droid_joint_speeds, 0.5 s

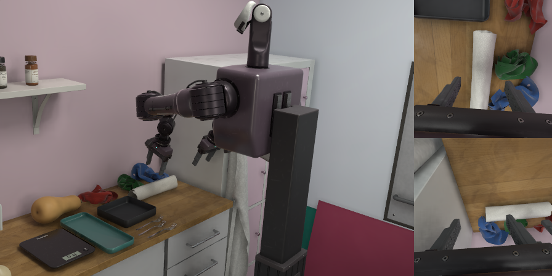R joints -18 0 -1 125 1 -79 0, 449 -224 1056, 47 0 -88, 1 100 1, 80. L joints 76 -4 -97 54 -67 -22 54, 579 -61 1027, 29 0 -96, 96 -2 29, 76. Torso joints 942. Base. Camera -764 1255 1708, 60 -75 -27, -77 -64 6

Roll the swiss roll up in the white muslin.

[-0.01, 0.01, -0.01, 0.01, 0.01, 0.00, 0.01, 0.28, 0.00, -0.25, -0.01, -0.36, 0.05, 0.05, -0.12, 0.31, 0.000, 0.000, 0.000, 0.000]
